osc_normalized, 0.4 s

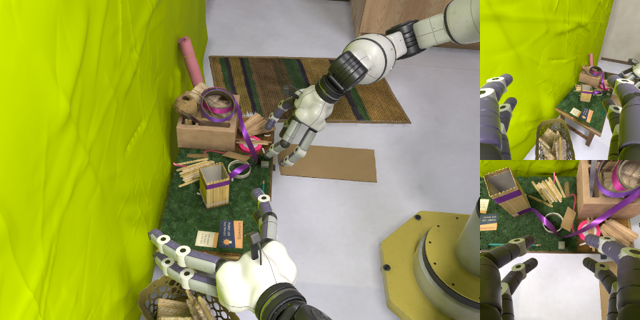R 711 -28 113, 50 16 -85, 28 -96 -1, 108, tips 30 -67 234, 29 67 235, -29 67 234, -29 -67 235. L 703 572 388, 74 -64 -22, -65 -76 -1, 202, tips 29 117 235, 29 -117 234, -29 -117 234, -29 117 234. Camera 454 1201 1244, 21 -68 -70, -94 -33 3

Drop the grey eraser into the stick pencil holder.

[-0.015, -0.029, -0.001, -0.015, 0.037, -0.013, -0.08, 0.000, 0.000, 0.000, 0.000, 0.000, 0.000, 0.000, 0.000, 0.000, 0.000, 0.000, 0.000, 0.000, 0.000, 0.000, 0.000, 0.000, 0.000, -1.00, 0.000, 0.000, 0.000, 0.000, 0.000, 0.000, 0.000, 0.000, 0.000, 0.000, 0.000, 0.000]
